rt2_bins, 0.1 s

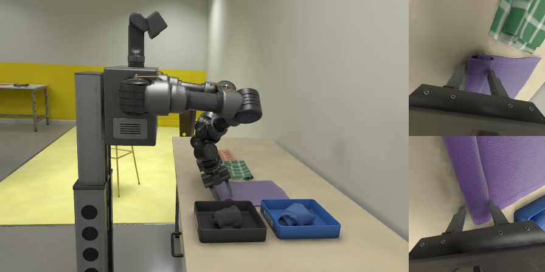R 412 -72 846, 41 0 -91, 91 -1 41, 52. L 412 128 846, 41 -1 -91, 91 -1 41, 52. Base. Camera 159 -1328 1385, 12 97 -22, 99 -12 5

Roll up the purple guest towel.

0 129 128 128 128 128 128 148 129 128 128 128 128 128 147 128 128 128
